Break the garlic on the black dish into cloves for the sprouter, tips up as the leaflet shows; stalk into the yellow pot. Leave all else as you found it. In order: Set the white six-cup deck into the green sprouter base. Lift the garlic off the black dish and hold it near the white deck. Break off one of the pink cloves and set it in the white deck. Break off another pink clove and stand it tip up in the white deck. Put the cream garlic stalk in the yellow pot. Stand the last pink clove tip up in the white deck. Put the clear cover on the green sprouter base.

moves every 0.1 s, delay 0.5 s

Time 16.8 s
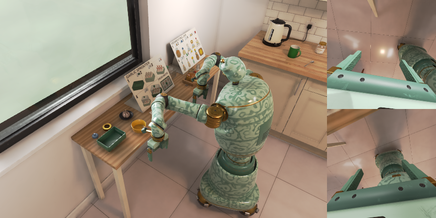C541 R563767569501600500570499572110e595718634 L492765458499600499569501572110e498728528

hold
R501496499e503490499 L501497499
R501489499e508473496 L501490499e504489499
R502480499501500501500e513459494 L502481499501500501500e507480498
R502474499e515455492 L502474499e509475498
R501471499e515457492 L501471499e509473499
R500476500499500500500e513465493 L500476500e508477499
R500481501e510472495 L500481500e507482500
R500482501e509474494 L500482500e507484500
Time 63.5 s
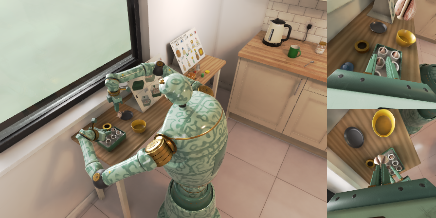C541 R428749528500600500548500412004e493693562 L412778514541557572587500451026e425754412

R501499500500525500500 L516480506507501497500
R500499499500520500500 L509488503
R501500500500513500500 L504496501501500499500
R501500500500506500500 L501499500
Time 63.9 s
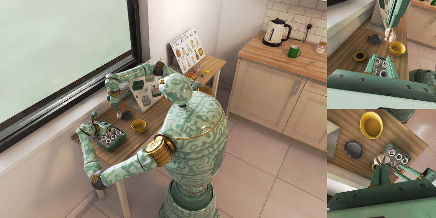C541 R428749528500600500507500400004e493693562 L418761515542549576587501451026e424751409

hold
hold
R500499499500500500500
hold
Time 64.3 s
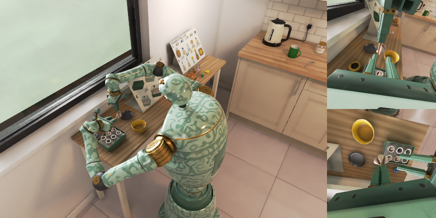C541 R428749528500600500474500403004e493694562 L424754517544541580587502450026e425753409

hold
hold
L504501506
L508503512500501500500
L508504514
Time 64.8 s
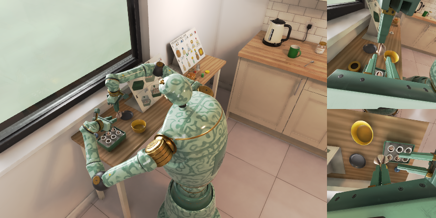C541 R428749528500600500471500404004e493694562 L424754517545541580587501451026e425754409

L507503512
R501499500 L506502509
L505501508
L505501508
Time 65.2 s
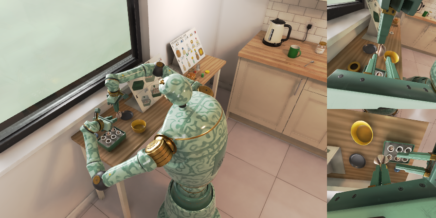C541 R428749528500600500471500404004e493694562 L425754519545541580587501450026e425754410

L504501507
L503500503
hold
hold
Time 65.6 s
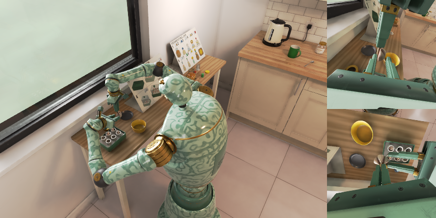C541 R428749528500600500471500404004e493694562 L428756523546541579586501450026e425755414

L500499500500500500484
hold
hold
hold
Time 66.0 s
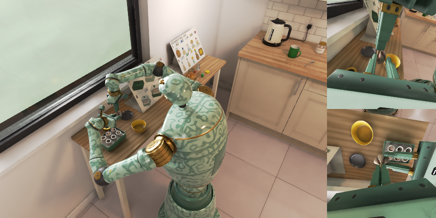C541 R428749528500600500471500404004e493694562 L429756526545541579586501450026e425755416

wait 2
L501498500
L501496500
L501495500
L501495500
L501497500
L500499498
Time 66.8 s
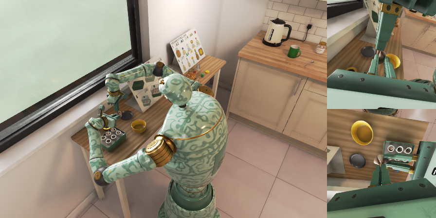C541 R428749528500600500471500404004e493694562 L429756526545541579586501450016e425755416

L499500488
L496503477499500501500
L492514471495500503500
L488526469491500504500
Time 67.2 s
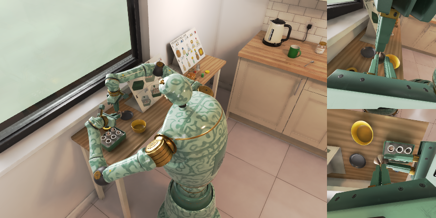C541 R428749528500600500471500404004e493694562 L429755526545541579586501450016e425755417

L487535472489500505500
L488537477490500505500
L493531486493500503500
L497523493
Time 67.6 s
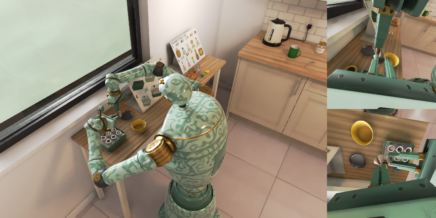C541 R428749528500600500471500404004e493694562 L428755521545541579587502450016e425755412

L499512498
hold
L501500500
hold
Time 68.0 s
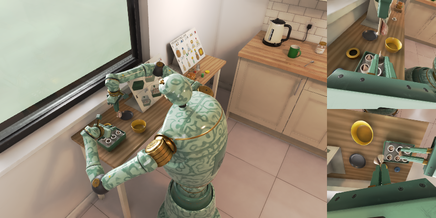C541 R428749528500600500471500404004e493694562 L423768509542554573587501450016e426753403

hold
hold
L501506500499499501500
L501513499
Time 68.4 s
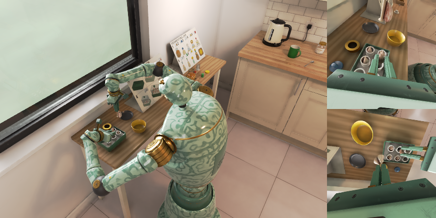C541 R428749528500600500471500404004e493694562 L422775508541557571587500450016e427754402

L501515499
L500512499
L500506500
hold
hold
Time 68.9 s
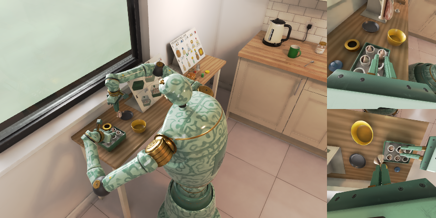C541 R428749528500600500471500404004e493694562 L422777508540558571587500451016e427754402

hold
R500499500500507500500 L500500500500500500510
R501499500500515500500 L500498499
R501500500499521500500 L499488497
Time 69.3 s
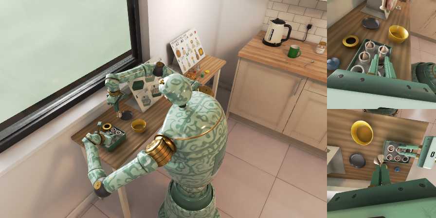C541 R428749528500600500471500404004e493694562 L422781508540558571587500451016e428756402

R501500500499525500500 L499477496501500500500
R501499500500528500500 L500466501503500499500
R501499499500528500500 L502458508506500497500
R501499500500528500500 L505457517509500495500
R500500500500528499500 L508461523510501494500
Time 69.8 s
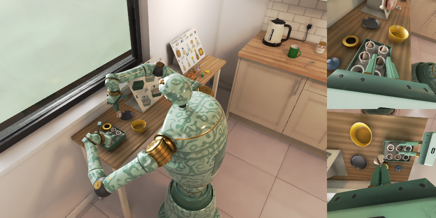C541 R428749528500600500461500408004e493694562 L422781507540558571587500451026e428756402

R500500500499528499500 L507470522509501496500
R501499500499526500500 L505480515507500497500
R501499500500520500500 L503489507
R501499500500513500500
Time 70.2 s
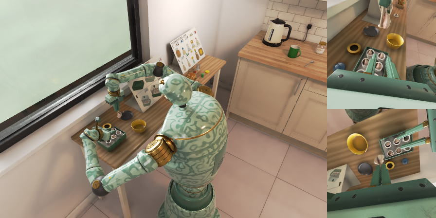C541 R428749528499600500428499430004e493695563 L422768508541554574587501451026e426752402

R500499500500507500500
R500499500
hold
hold
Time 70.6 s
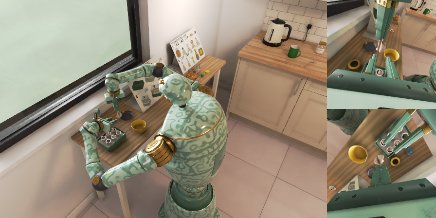C541 R428749528500600499407500464004e493696563 L424755517545542579587501450026e425753409

hold
L503501507500501499500
L506502513
L508502515
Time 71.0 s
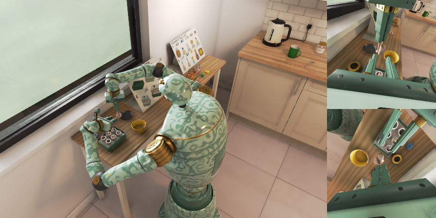C541 R428749528500600500403500477004e493696563 L425754517545541580587501451026e425753409

L507502512500501500500
L505501509
L505501508
L505501508
L505501506
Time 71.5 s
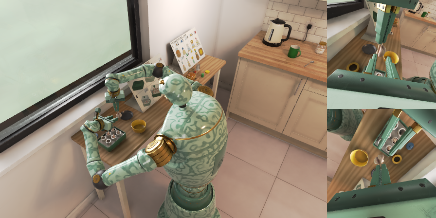C541 R428749528500600500403500477004e493696563 L426755520546540579586500450026e425754412

L503500503
hold
hold
L500499500500500500484
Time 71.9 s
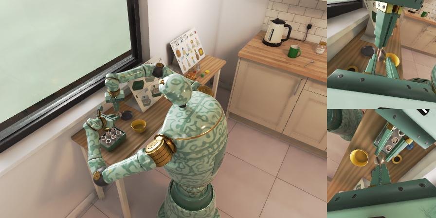C541 R428749528500600500403500477004e493696563 L428755524547540579586500449026e425754416

hold
hold
hold
hold
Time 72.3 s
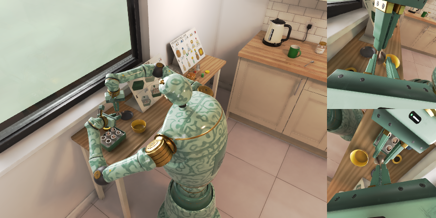C541 R428749528500600500403500477004e493696563 L429756526547540579586500449026e425755417

hold
L501498500
L501497500
L500495500
L500494500
hold
L501499498
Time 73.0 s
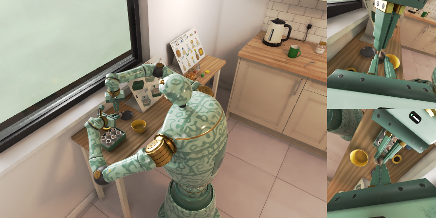C541 R428749528500600500403500477004e493696563 L429756526547540579586500449017e425755417

L499500489
L495501479
L485508474497500502500
L476516474494500503500
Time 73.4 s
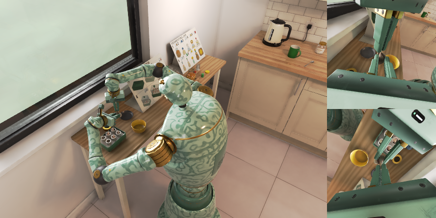C541 R428749528500600500403500477004e493696563 L429754526547540579586500449017e425754417

L467522475492499504500
L463526475491499505500
L465528478492500505500
L472528482493500504500
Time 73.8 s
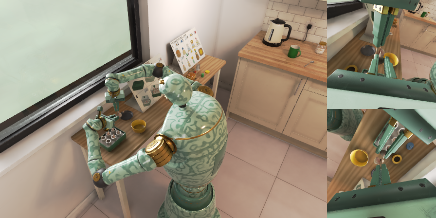C541 R428749528500600500403500477004e493696563 L427755520546541579586500449017e425754413

L484525489
L493519495498499502500
L499511499
hold
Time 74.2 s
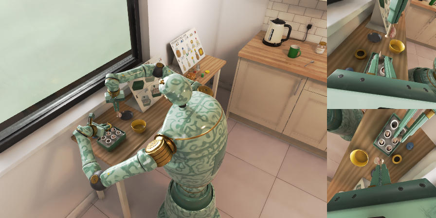C541 R428749528500600500403500477004e493696563 L413765510543552574586500450017e424750407

hold
hold
hold
L500506499
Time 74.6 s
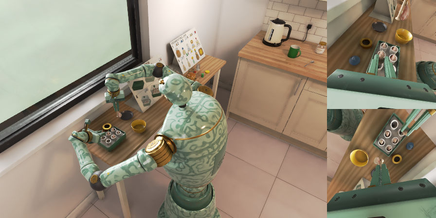C541 R428749528500600500403500477004e493696563 L406775506541557571587500450017e424749407

L500513499500500499500
L501515500
L501512500
hold
L500502499
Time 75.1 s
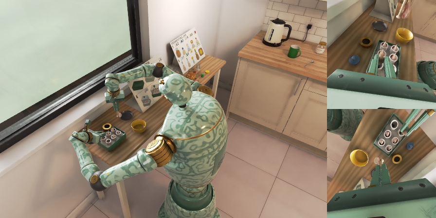C541 R428749528500600500403500477004e493696563 L406775506540557571587500450017e424750406

hold
hold
R501500500500507500500 L501499500500500500510
R501500500500514500500 L501497500
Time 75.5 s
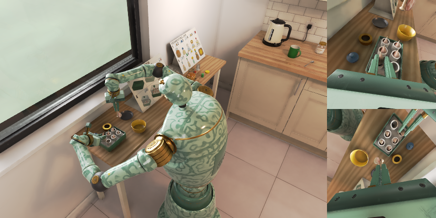C541 R428749528500600500403500477004e493696563 L406781506541557571587500450017e425752407

R501499500500521500500 L499489498
R501499499500526500500 L499479496
R501500499500528500500 L504469498501500500500
R501500499500528500500 L511463504503500498500
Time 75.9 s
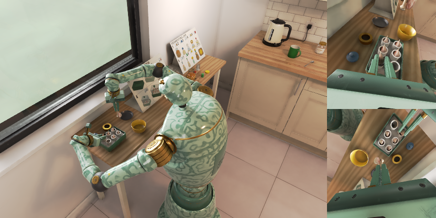C541 R428749528500600500403500478004e493696563 L406781506541557571587500450017e425752407

R501500500499528500500 L521465513506500497500e501502502
R500499500499528500500 L528469520508500496500
R500499500500527500500 L531473522508500495500
R501500499500525500500 L530475521508500495500
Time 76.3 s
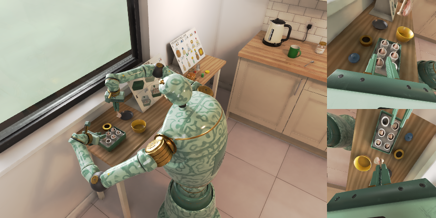C541 R428749528500600500401500511004e493697563 L406775505541557571587500450027e424750406

R501500500500520500500 L523481516506501496500
R501499500500514500500 L516486511504501497500
L508492505502500499500
R500500499500502500500
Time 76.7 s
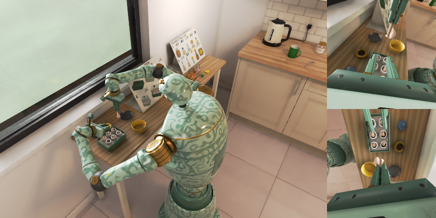C541 R428749528500600500414500551004e492698563 L415761511543549576587500451027e424750406

L501500500501500500500
L500500500
hold
R501499500
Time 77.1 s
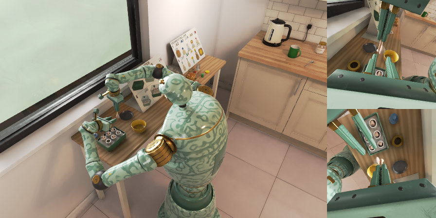C541 R428749528500600500430500571004e492699563 L424754517546541579587499450027e425753409

hold
hold
L504502506
L508504512500501501500
